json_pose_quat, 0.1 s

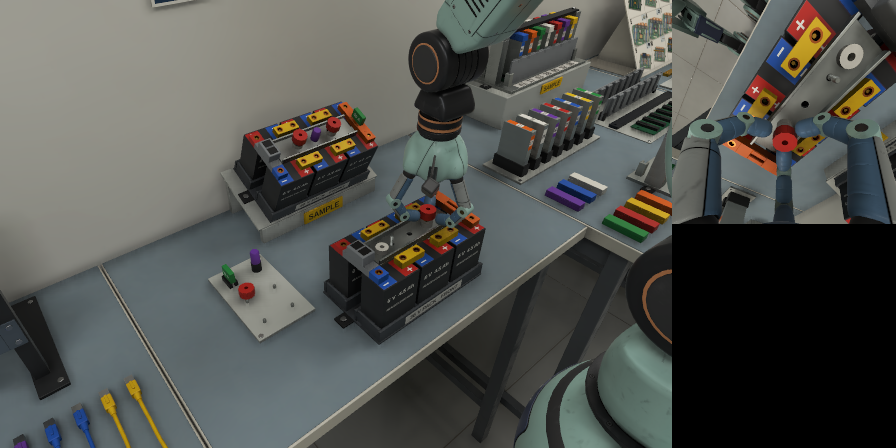R 338 -62 126, 0 -2 -100, 100 7 0, 29, tips 0 -23 133, 19 11 133, -19 11 132. Base. Camera -11 444 584, 59 -52 -62, -67 -74 -1
{"arm": {"position": [0.338, -0.062, 0.126], "rotation": [0.006, 0.681, 0.732, -0.005], "gripper": 0.029, "thumb": [0.000, -0.023, 0.133], "index": [0.019, 0.011, 0.133], "middle": [-0.019, 0.011, 0.132]}, "base": [0.000, 0.000, 0.000]}

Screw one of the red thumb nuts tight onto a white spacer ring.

{"arm": {"rotation": [0.003, 0.488, 0.873, -0.006], "thumb": [0.000, -0.023, 0.132], "index": [0.020, 0.010, 0.132]}}
